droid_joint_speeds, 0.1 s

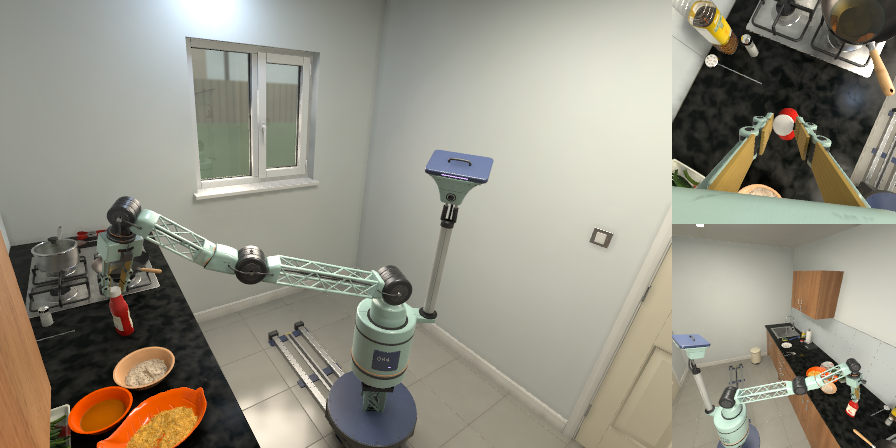R joints -105 -80 25 -9 -109 49, 266 -1110 214, -8 -29 -95, -79 60 -12, 43. Torso joints 20. Base. Camera 1418 -346 1023, -92 4 -39, 1 100 8

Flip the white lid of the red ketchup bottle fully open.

[-0.05, 0.05, -0.14, -0.18, 0.06, 0.00, 0.70, 0.000, 0.000, 0.000, 0.00]
